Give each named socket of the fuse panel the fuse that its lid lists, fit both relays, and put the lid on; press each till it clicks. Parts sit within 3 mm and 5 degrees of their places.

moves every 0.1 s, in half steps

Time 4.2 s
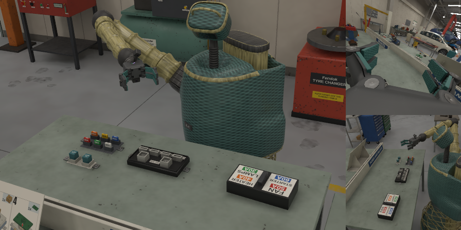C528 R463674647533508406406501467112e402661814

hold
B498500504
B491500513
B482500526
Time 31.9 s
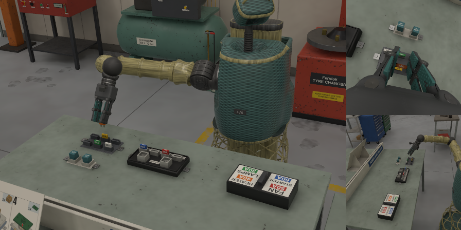C528 R414725671474581447410500544028e403717813

R593496442
R591500443e500418438
R592500444
R593498442
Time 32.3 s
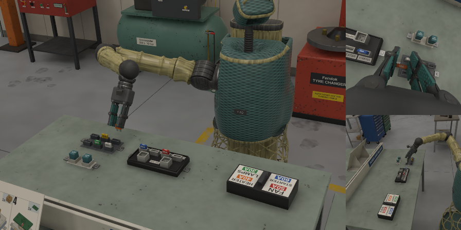C528 R434725659474581447410500544028e403698799

R596496441
R593498442
R593502442
R591508443
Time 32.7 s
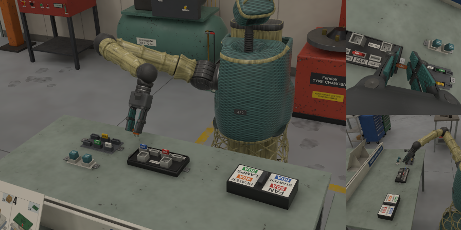C528 R454725646474581447410500544028e407679781

R584520447e526448411
R572530454
R547536469
R525536485
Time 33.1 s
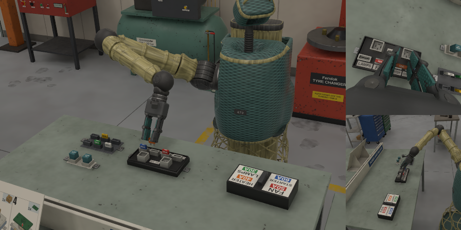C528 R469731637474581447410500544028e413669764

R508524497
hold
hold
hold
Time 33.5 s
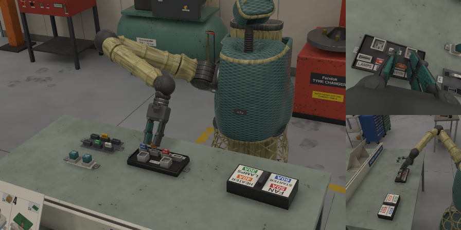C528 R470734636475581447410500543028e412670762

hold
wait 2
R503502499
R503508499
R503512499
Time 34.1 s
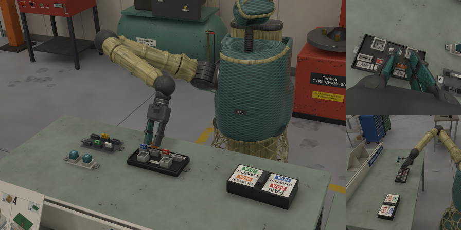C528 R470735636475581447410500543028e412670762

R502512501
R500514500
R500518500
hold
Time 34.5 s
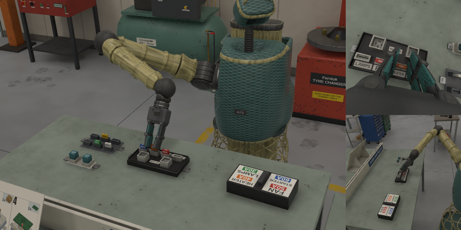C528 R470738636475581447410500543028e412671761

R502506501
hold
R500504500500500500500
R500504500
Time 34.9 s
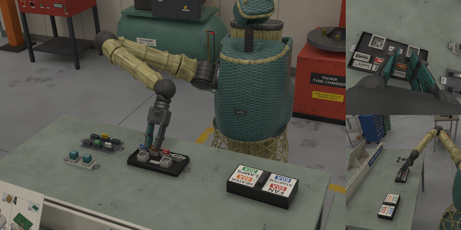C528 R470738636475581447410500543028e412671761

R497512501
R496522500
R496530498
R497534496
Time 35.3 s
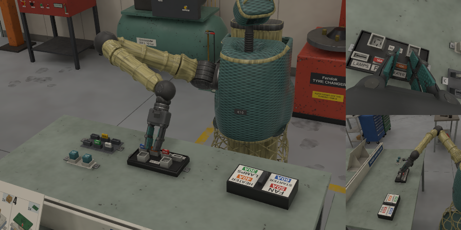C528 R470740637475580446410500543028e412672761

R499532497
R499528497
R501512498
R500498500
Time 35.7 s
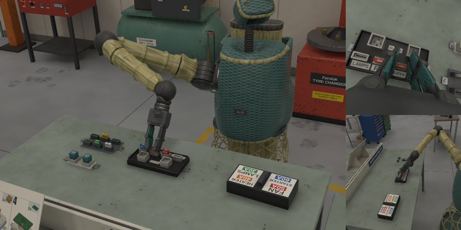C528 R470740636474581447410500543028e412672761

R502494501
hold
hold
R502492501500500500510
hold
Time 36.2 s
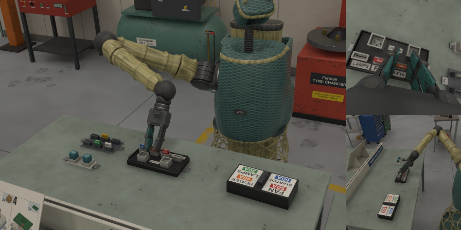C528 R470739636474581447410500543033e412671761

R502496501
hold
hold
hold
hold
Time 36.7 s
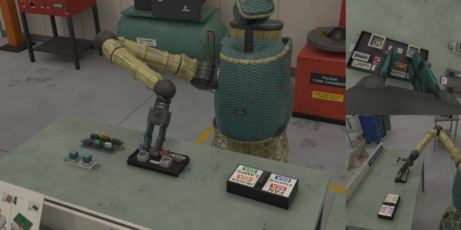C528 R470739636475581447410500543038e412671761

R500480500
R495460502
R469456514
R437468526e474538565
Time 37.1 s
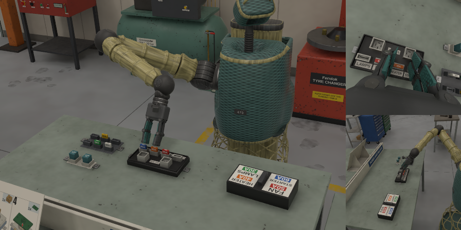C528 R469734637475581447410500543038e412671765

R411484536
R398494539500500500503
R397496540
R398500543
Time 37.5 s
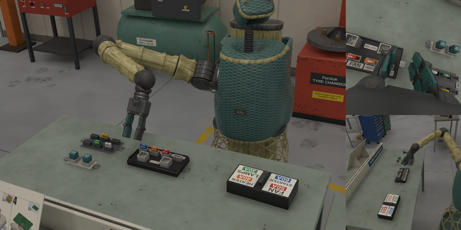C528 R447730646475581447410500543041e405684783

R396500542
R397502540
R397502540
R399508541500500500503
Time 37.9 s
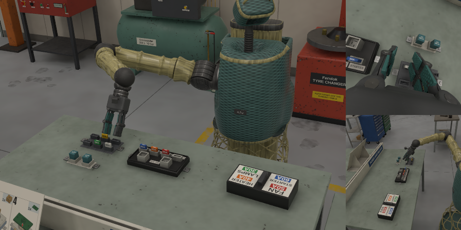C528 R427730653475581446410500543041e402700799

R407522538
R419534533
R447540519501502503500
R475538511
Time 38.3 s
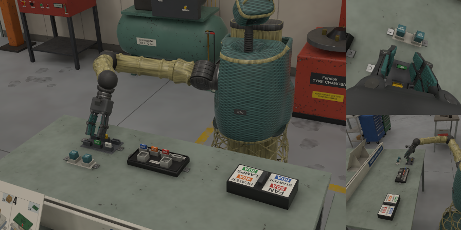C528 R408736661476581446409501543044e402714809

R496524503
hold
hold
hold
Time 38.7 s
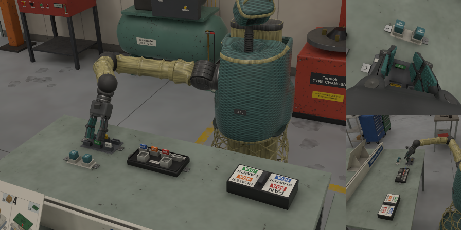C528 R406740662474581447410500543044e402716810

R500500500
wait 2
R502506501
R500514500500500500494
R500518500
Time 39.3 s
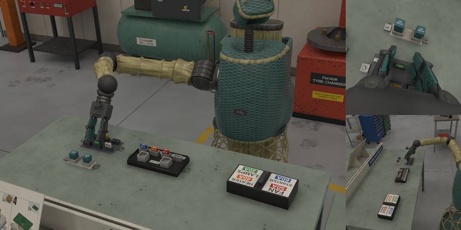C528 R406741662474581447410500543044e402716810

R500516500500500500494
R502510501
R503504499
hold
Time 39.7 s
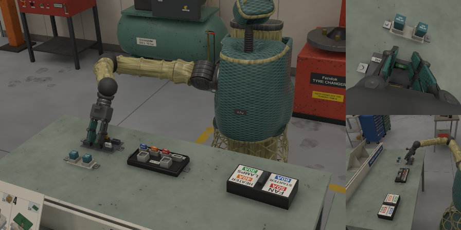C528 R406744662475581447410500543035e402717810

hold
R500498500500500500465
hold
hold
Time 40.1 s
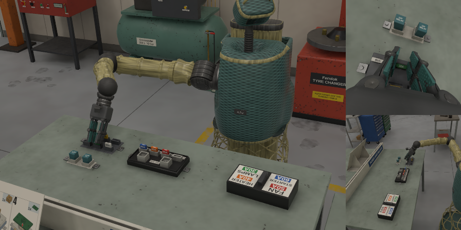C528 R406744662475581447410500543028e402717810

hold
hold
hold
R502478501
R504454500
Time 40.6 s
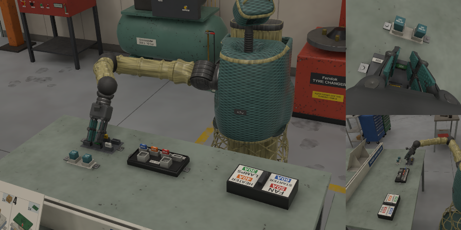C528 R406742662475581446410500543028e402717810

R514430493
R530424488
R558430476
R581448467
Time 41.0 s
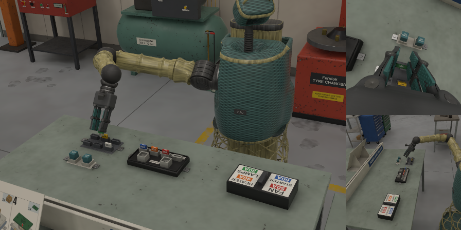C528 R414727658474581447410500543028e402707805

R596470459
R600486456e506432439
R599494458
R601498459
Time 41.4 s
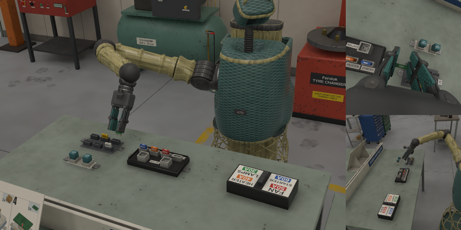C528 R433724650474581447410500543028e404691792

R602498457
R604498456
R602500457
R601500459
